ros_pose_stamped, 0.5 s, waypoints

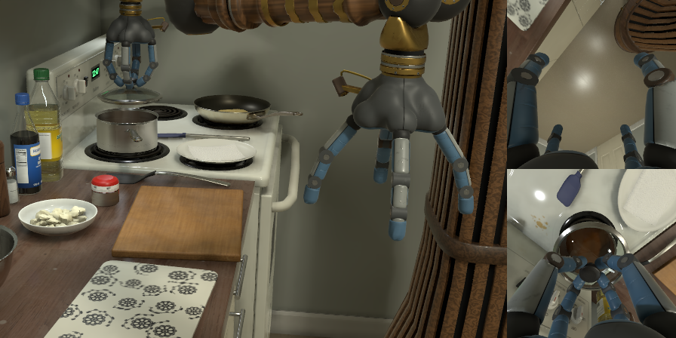R 793 -298 205, 0 0 -100, 0 100 0, 30, tips 0 -25 179, 22 0 177, 1 24 179, -29 1 179. L 193 638 249, 0 0 -100, 0 -100 0, 195, tips 0 110 179, 110 0 179, 0 -110 179, -110 0 179. Camera 330 1594 596, 6 -95 -31, -100 -7 4
right_pose: {position: {x: 0.7934, y: -0.2977, z: 0.2048}, orientation: {x: -0.001, y: 1.000, z: -0.001, w: 0.000}}
right_gripper: {position: 0.0301}
right_thumb: {thumb_x: 0.0000, thumb_y: -0.0252, thumb_z: 0.1787}
right_index: {index_x: 0.0220, index_y: 0.0003, index_z: 0.1768}
right_middle: {middle_x: 0.0009, middle_y: 0.0245, middle_z: 0.1786}
right_ring: {ring_x: -0.0293, ring_y: 0.0007, ring_z: 0.1793}
left_pose: {position: {x: 0.1925, y: 0.6375, z: 0.2491}, orientation: {x: -1.000, y: 0.000, z: 0.001, w: 0.000}}
left_gripper: {position: 0.1954}
left_thumb: {thumb_x: 0.0000, thumb_y: 0.1098, thumb_z: 0.1788}
left_index: {index_x: 0.1097, index_y: 0.0000, index_z: 0.1788}
left_middle: {middle_x: 0.0000, middle_y: -0.1097, middle_z: 0.1788}
left_ring: {ring_x: -0.1098, ring_y: 0.0000, ring_z: 0.1788}

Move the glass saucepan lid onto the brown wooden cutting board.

right_pose: {position: {x: 0.6489, y: -0.1795, z: 0.2027}, orientation: {x: -0.001, y: 1.000, z: -0.001, w: 0.000}}
right_gripper: {position: 0.0156}
right_thumb: {thumb_x: 0.0000, thumb_y: -0.0039, thumb_z: 0.1663}
right_index: {index_x: -0.0031, index_y: -0.0007, index_z: 0.1618}
right_middle: {middle_x: -0.0025, middle_y: -0.0064, middle_z: 0.1588}
right_ring: {ring_x: 0.0047, ring_y: -0.0023, ring_z: 0.1593}
left_pose: {position: {x: 0.1921, y: 0.6376, z: 0.2492}, orientation: {x: -1.000, y: 0.000, z: 0.000, w: 0.000}}
